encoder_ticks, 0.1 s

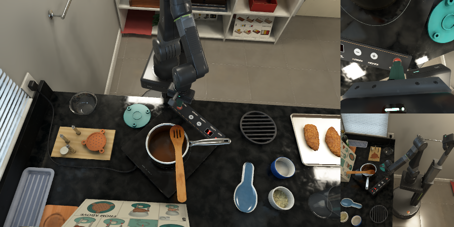R joints -38 13 114 0 53 48, 342 138 98, 0 0 -100, -18 -98 0, 0. Torso joints 478. Base. Camera 868 199 1010, -45 -9 -89, -24 97 3
1617,2199,3344,2048,2649,2596,0,478,0,0,2048

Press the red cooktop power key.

1609,2224,3360,2048,2607,2604,0,478,0,0,2048
